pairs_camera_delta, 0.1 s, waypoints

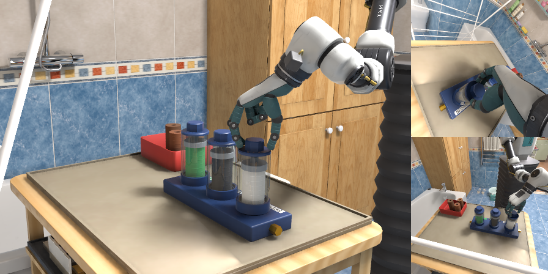R 100 9 967, 1 97 25, -93 -8 36, 46, tips 16 17 124, 24 78 126, 6 79 126, -10 42 57, -22 41 51. Base. Camera 1244, 0 -97 -25

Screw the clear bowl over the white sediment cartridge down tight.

position x=+0 y=+0 z=+1 rotation rx=+0.2 ry=-28.6 rz=-7.1 grip=+4 thumb thumb_x=-1 thumb_y=-2 thumb_z=+0 index index_x=+0 index_y=+2 index_z=+0 middle middle_x=+0 middle_y=+1 middle_z=+0 ring ring_x=+0 ring_y=-1 ring_z=+4 little little_x=+1 little_y=-1 little_z=+4 | base forward=+0 left=+0 turn_left=+0.0
